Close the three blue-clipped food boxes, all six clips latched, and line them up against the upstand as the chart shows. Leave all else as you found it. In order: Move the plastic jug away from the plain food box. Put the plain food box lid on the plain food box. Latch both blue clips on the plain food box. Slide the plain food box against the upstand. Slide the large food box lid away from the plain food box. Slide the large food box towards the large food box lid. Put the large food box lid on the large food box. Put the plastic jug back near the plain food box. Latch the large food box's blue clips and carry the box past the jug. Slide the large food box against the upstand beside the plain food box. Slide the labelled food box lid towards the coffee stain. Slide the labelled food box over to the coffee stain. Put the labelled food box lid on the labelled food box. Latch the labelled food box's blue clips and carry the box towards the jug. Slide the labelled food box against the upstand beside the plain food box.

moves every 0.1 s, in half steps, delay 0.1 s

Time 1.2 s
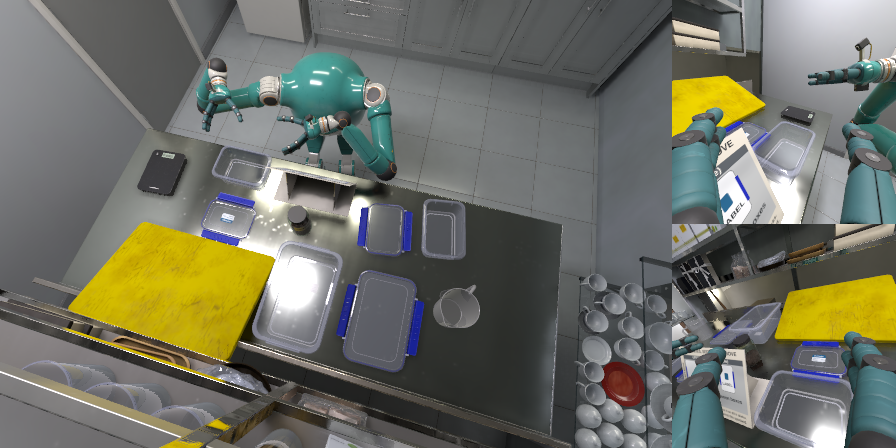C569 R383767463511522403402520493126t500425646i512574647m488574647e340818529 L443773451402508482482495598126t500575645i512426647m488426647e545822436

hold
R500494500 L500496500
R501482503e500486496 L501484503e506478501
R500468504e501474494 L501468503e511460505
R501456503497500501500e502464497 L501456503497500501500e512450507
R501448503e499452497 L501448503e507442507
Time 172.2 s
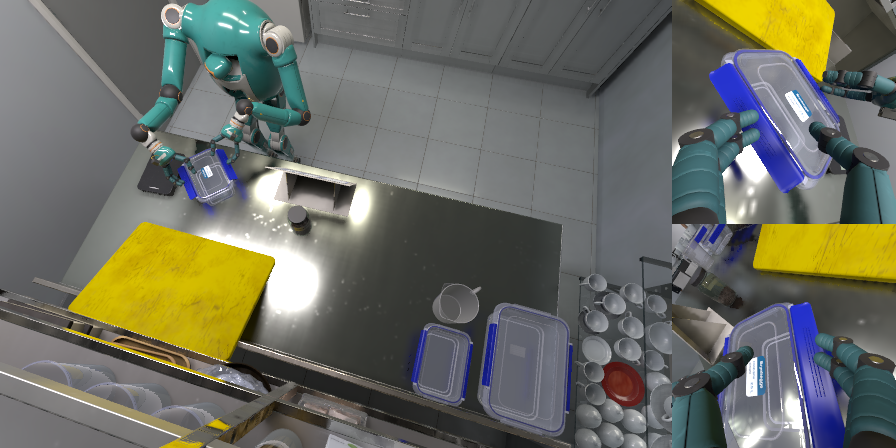C569 R333813430559562447419547465067t500457645i512542647m488541646e305803531 L367815453446551433419446523055t500537645i512464646m488465646e451832520

R514512508 L484514492
R514504508m500501501 L486504492
R511504505 L491500495
L495500497
R504502500m500497500 Li500502501
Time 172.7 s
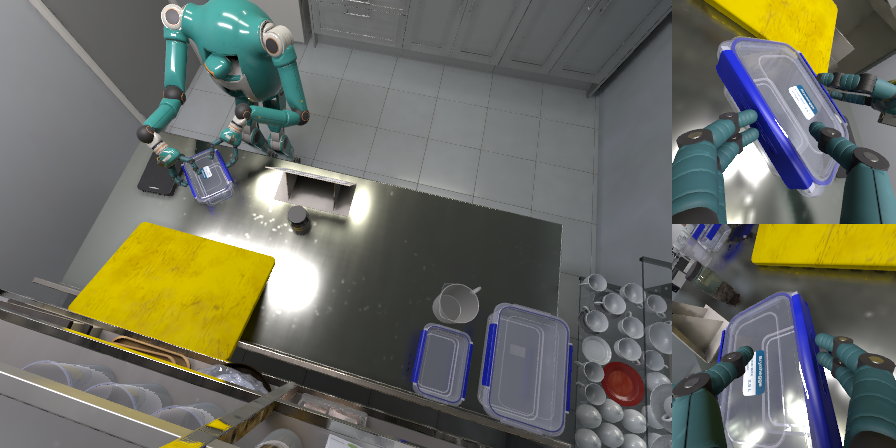C569 R335816431558562447419547465069t500457645i512542647m488545647e307805532 L364817452447551433419446523056t500537645i512462646m488463647e448832520

Rm500496500
Rm500495500 Lm500501499
Rm500494500 Li500503500
R502502501
R500500500m500493500 L502500501i500504500
R497498498m500493500 L505498503
R493496496m500493500 L507496504i500504500
R495490497 L503490502i500504500
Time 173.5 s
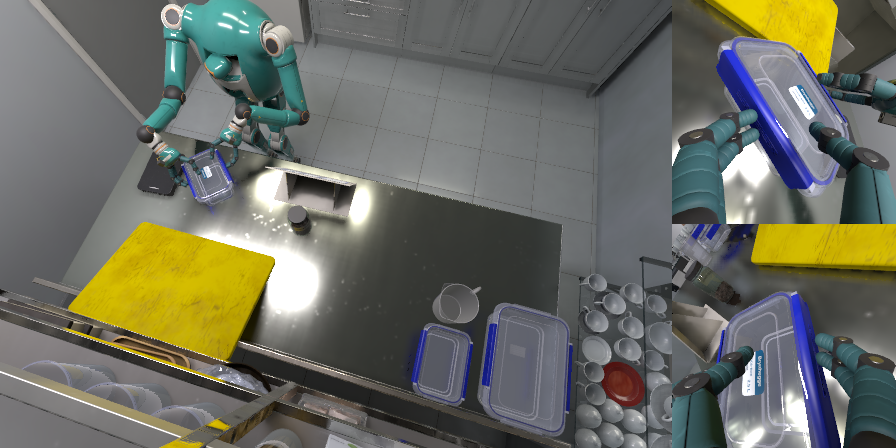C569 R335816431558562447419547465068t500457645i512542647m488542647e306805532 L365817452446551433419446523055t500537645i512464647m488465646e449832520

R498486499 L502486501i500501500
R503488502 L497488498i500499500
R509490505m500498499 L491492495e496492488
R513496506m500499499 L487494494i500499500
R516496505 L487496494
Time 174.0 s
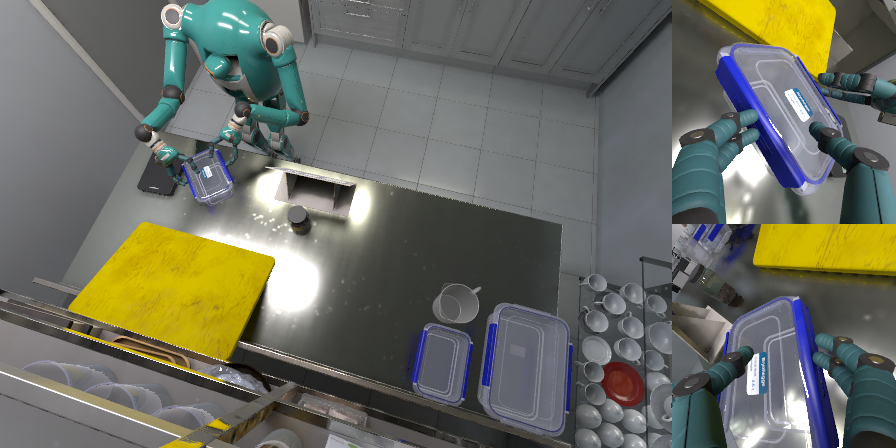C569 R335813431558562447419547465068t500457645i512542647m488543647e306804532 L365815452446551433419446523057t500537645i512461647m488464646e448830518

R513488506 L490488494i500504499
R510474504501500498500m500491500 L493476496i500506499m500502501
R507450500500504500500m500488500 L495448492499506502500i500507499
R508426498500508500500m500486500 L498424487499510502500i500508499m500504501e495460450
R507406497501512498500m500484500 L502406482499514502500i500509499m500505500e496444437
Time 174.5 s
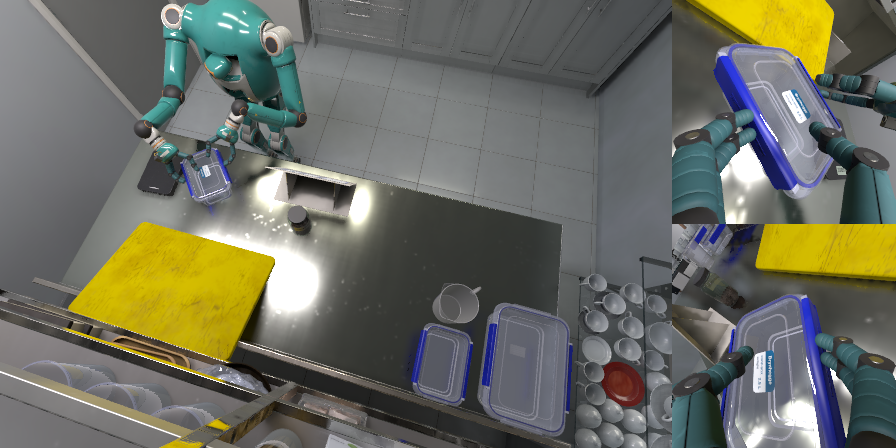C569 R336805432556562445417546468071t500457645i512542647m488549646e307801530 L364806450445552434419446524060t500537645i512459647m488460647e445825510

R508396495501514498500m500483500 L503396476499518502500i500510499m500506500e496434434
R509394494501518498500m500482500 L505394468500524500500i500511499m500507500
R510392492499524497500m500480500 L507394462499526502500i500512499
R510392492499526497500m500479500 L506394459499528502500m500508499
R511394490499528497500m500478499 L504396458499532502500i500512499m500508499
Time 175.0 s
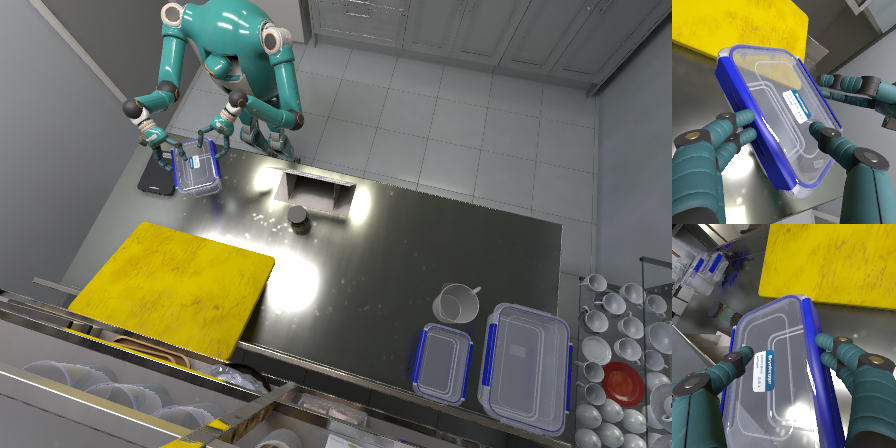C569 R335777429545562436413546483071t500457645i512542647m488549646e308787524 L366779442435552445425446537059t500537645i512460646m488461647e444805494

R512400488499530497500m500477499 L505398454499536502500i500513499m500508499
R514408488499534497500m500476498 L505406447499538502500i500513499m500508499
R518414485499536497500m500475498 L504414444499540502500i500514499
R520424486499536497500m500474498 L503424445500540504500m500508499
R518444490499528497500m500474498 L497446458500532504500i500514499
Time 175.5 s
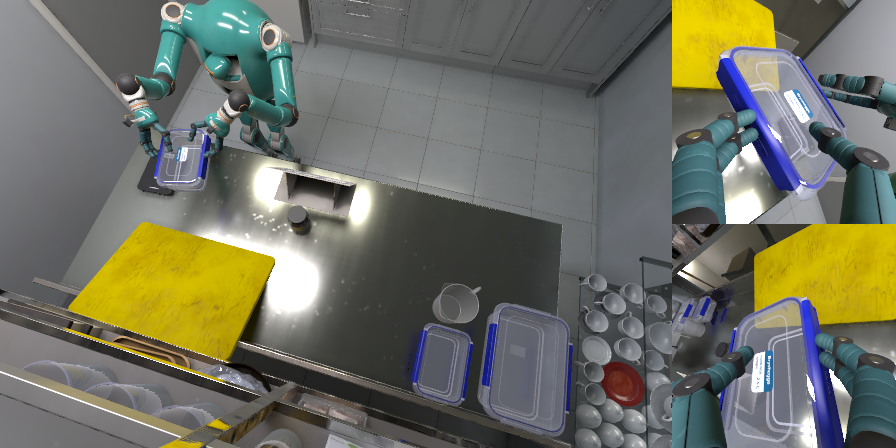C569 R335752425523562425412546511070t500457645i512542647m488547647e314769519 L370753429421553468440446559057t500537645i512462646m488463646e440780483

R516464493499518497500m500473497 L494466475498522503500i500514499
R514482497498508496500m500473497 L491482492498512503500i500515499
R513494498498502496500 Lm500507500
Rm500473496 L488498504
Rm500473496 Li500515499
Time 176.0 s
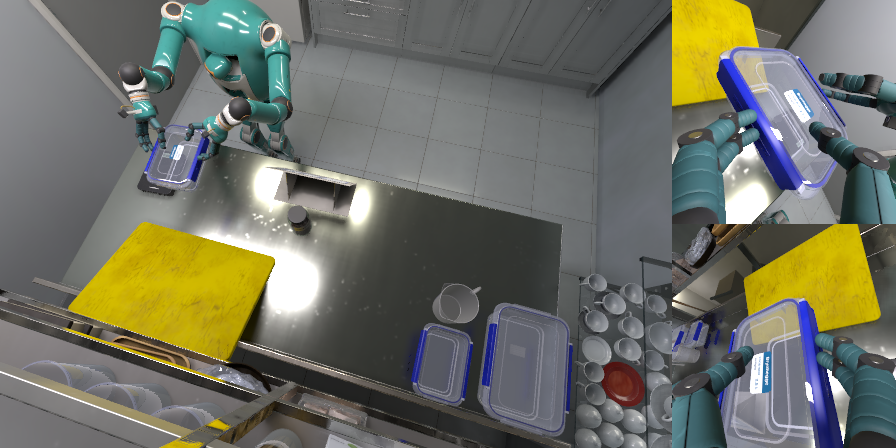C569 R335746424513562423414546522069t500457645i512542647m488544647e316764519 L371747424418552477448446566056t500537645i512463647m488465647e438773482

Rm500473496
Rm500473496
Li500516498
Rm500473496
Rm500473496 B500501500
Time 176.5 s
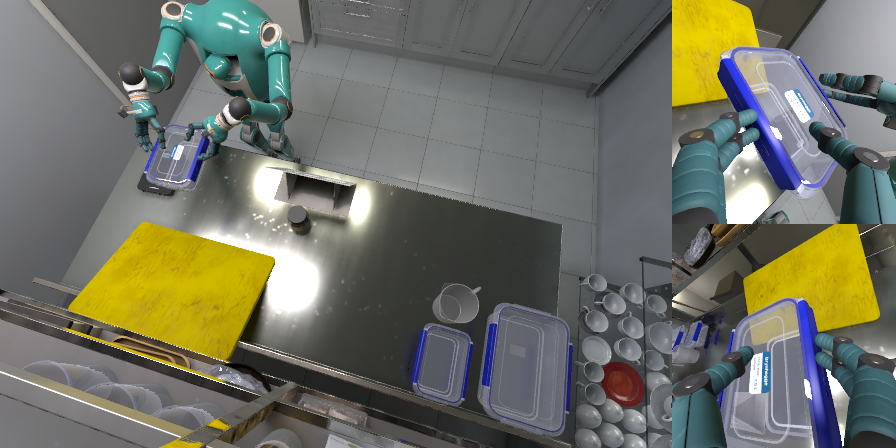C569 R335746424513562423414546522068t500457645i512542647m488543647e316764519 L371747423418552477447446566056t500537645i512463647m488464647e438773482

Lm500506499 B500503500
R517498499 Li500517497 B500504500
Rm500472495 B500505500
B500507499
B500509499
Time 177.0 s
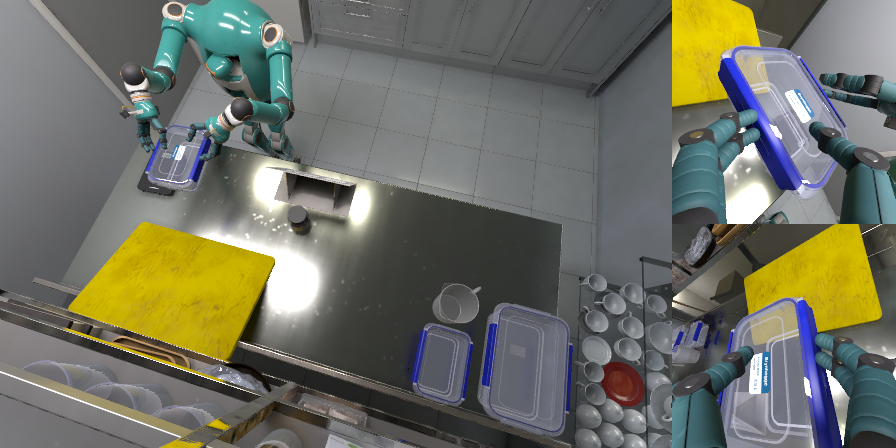C569 R337746424513562423414546522068t500457645i512542647m488543646e318764518 L373747423418552477447446566055t500537645i512463647m488465647e441773481

Lm500505499 B500511500
Li500517497 B500512500
Lm500504499 B500513499
B500515499
Lm500503500 B500516499
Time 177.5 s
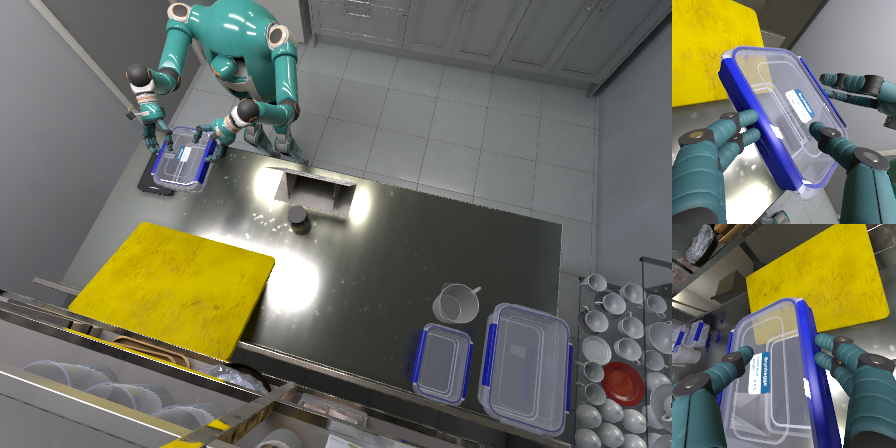C569 R343746421513562423414546523068t500457645i512542647m488542646e324764516 L379747420418552477447446566055t500537645i512464646m488466646e447773478

B499518499
Rm500473496 B499519499
Lm500503500 B500520499
B500522499
Lm500502500 B500523499
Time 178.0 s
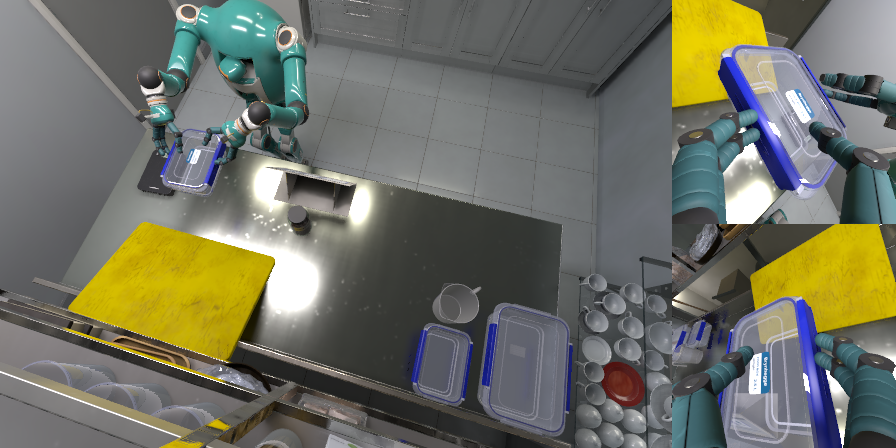C569 R353746418513562423414546523068t500457645i512542647m488542646e334764513 L389747417418552477448446566055t500537645i512463646m488465646e457773475

B500524499
Rm500473496 B500526498
B500527498
Li500518497m500502500 B500528499
B499529499
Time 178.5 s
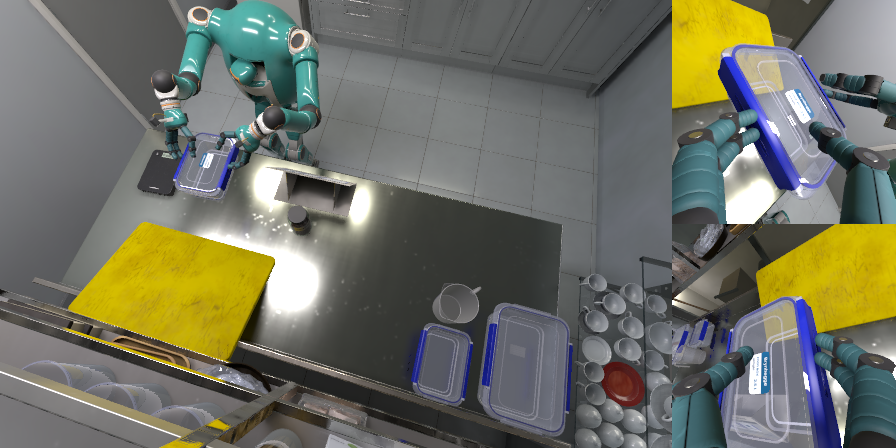C569 R366746414512562423414546523068t500457645i512542647m488542646e348764508 L402747412418552478448446566055t500537645i512463646m488465646e470773470

B499530498
B500531498
Li500519498m500501500 B500532498
B500533498
B500534498
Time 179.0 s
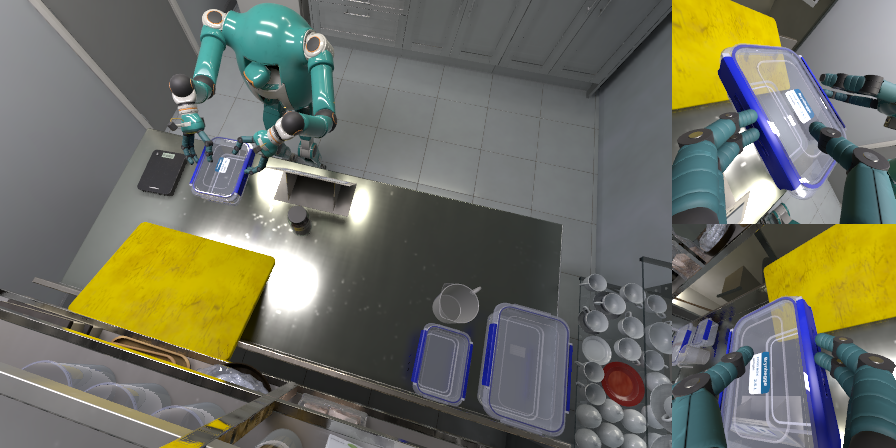C569 R381746408512562423414546524067t500457645i512542647m488542646e364764503 L417747407418552478448446567056t500537645i512462647m488464647e486773463

Li500520497 B499535499
Rm500474497 B499536498
Li500521497 B500537498
B500537498
Li500522496 B500538498
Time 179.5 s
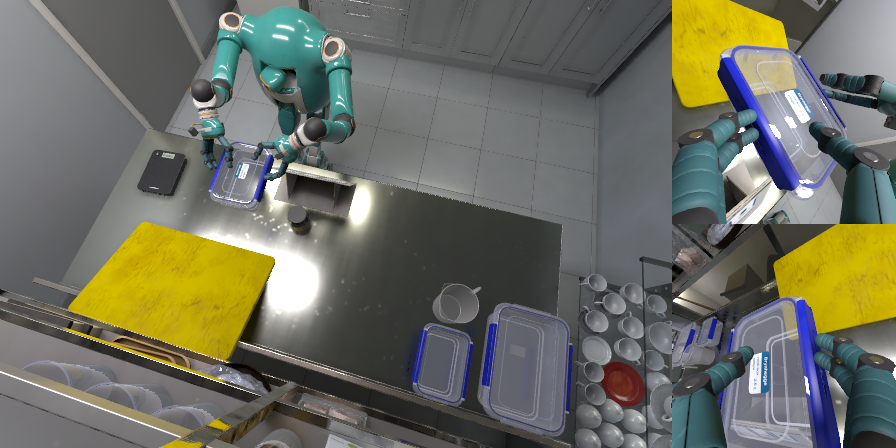C569 R399746402511562423415546525068t500457645i512542647m488542647e382764497 L435747400417552479449446567057t500537645i512462647m488464647e504773456

Rm500474496 B500538498
B499538498
Li500522496 B499539498
B500540498
Li500523496m500502500 B500540498
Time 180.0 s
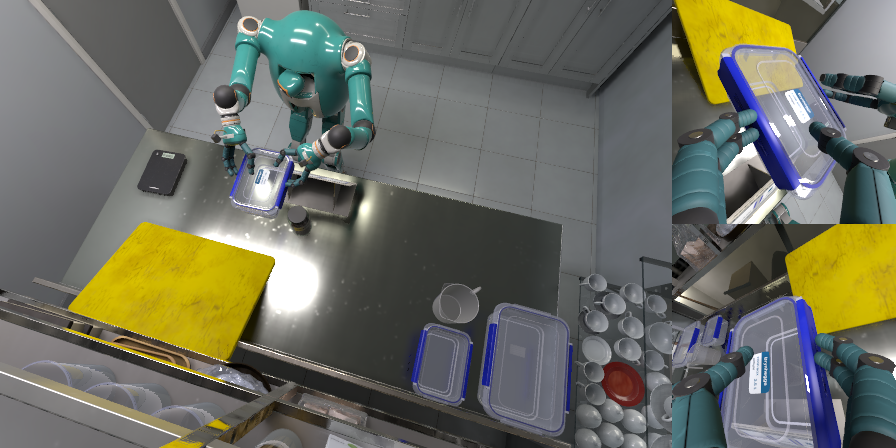C569 R418746395510562422415546525068t500457645i512542647m488542647e402764490 L454747393417552480449446567056t500537645i512463647m488464647e524773449

B500540498
B499540498
B499540498
Rm500475495 B500540498
Li500523496 B500540498
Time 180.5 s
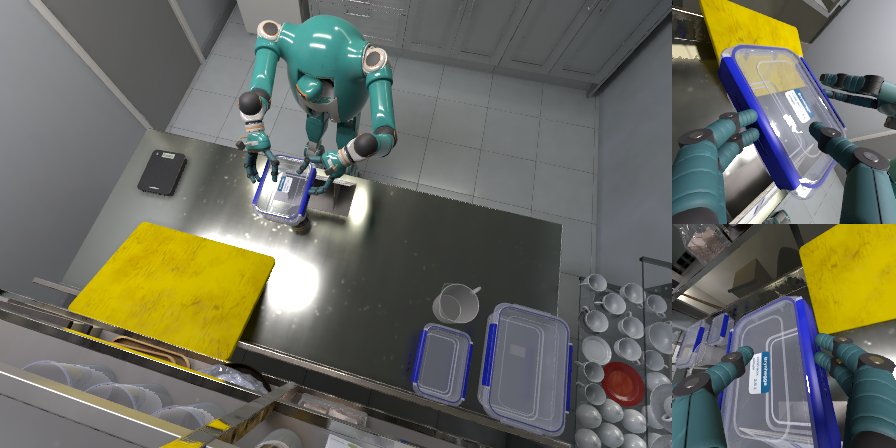C569 R438745388510562422415546526068t500457645i512542647m488542647e422764483 L474747385417552480450446568056t500537645i512463647m488464647e544773440

B500540498
Li500524495 B500540497
B499540497
B499540498
Rm500475496 B500540498
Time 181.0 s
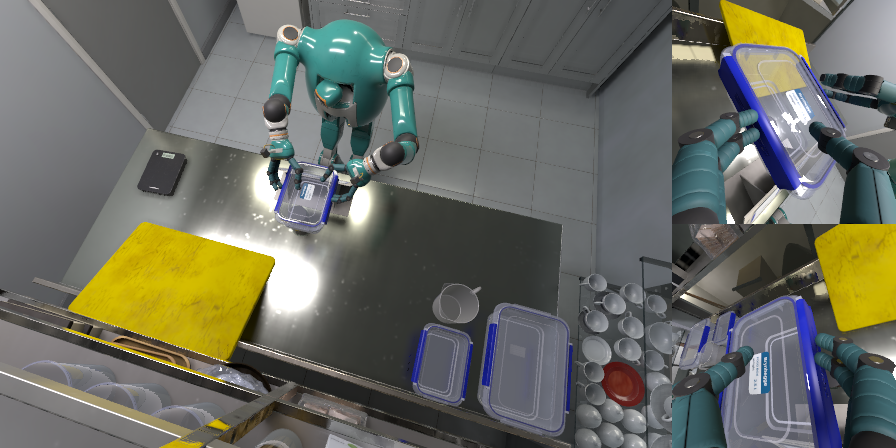C569 R457746380509562422415546527068t500457645i512542647m488542646e443764475 L493747377417552481451446568055t500537645i512464646m488465647e563773432

Li500523496 B500539498
B500538498
Lm500500499 B499538498
Lm500499500 B499537498
B500537498
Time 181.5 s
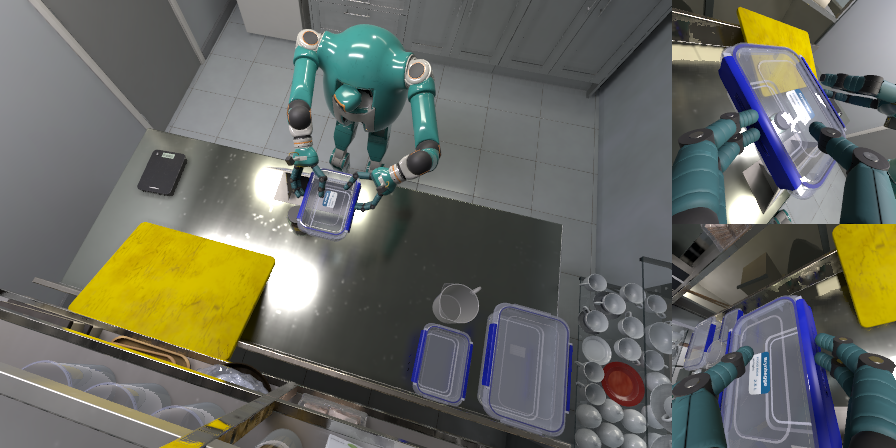C569 R476746373508562422415546527068t500457645i512542647m488542646e462764468 L512747370417552482451446569055t500537645i512464646m488465646e582773424

B500537498
B500536498
B500534498
B499533499
B499533499
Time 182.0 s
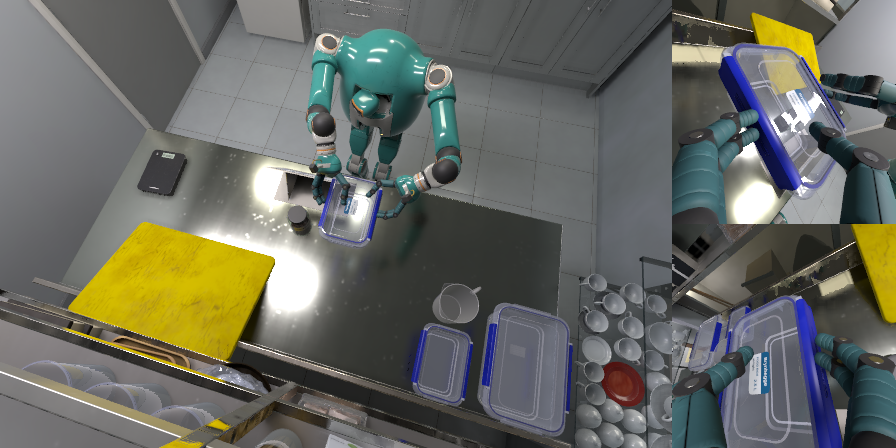C569 R493746366508562422416546528068t500457645i512542647m488542646e480764461 L529747362417552482452446569055t500537645i512464646m488464647e600773416

Li500523497 B500532498
B500532498
B500530498
Rm500476497 Li500523496 B500529498
B500528499
